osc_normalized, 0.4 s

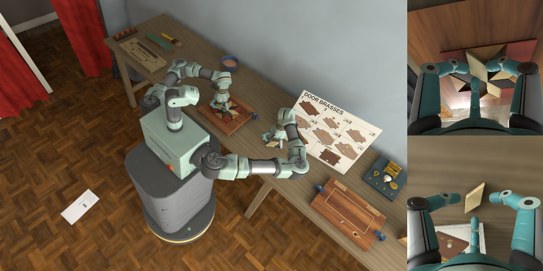R 510 -280 849, 0 0 -100, 50 87 0, 57, tips 0 -37 139, 32 18 138, -31 18 138. L 469 105 852, 0 -2 -100, 93 37 -1, 30, tips 0 29 132, 17 -10 133, -17 -10 133. Base. Camera -337 -496 1995, 42 38 -83, 71 -70 4

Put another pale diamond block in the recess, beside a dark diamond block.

[0.001, -0.002, -0.021, 0.002, -0.006, -0.007, 0.20, 0.000, 0.007, -0.007, -0.002, -0.001, -0.006, 0.007, -0.004, -0.006, 0.000, 0.000, -0.005, 0.000, 0.000, 0.000, 0.79, 0.000, 0.003, 0.006, -0.004, -0.006, -0.003, 0.001, -0.007, 0.001, 0.000, 0.000, 0.000]
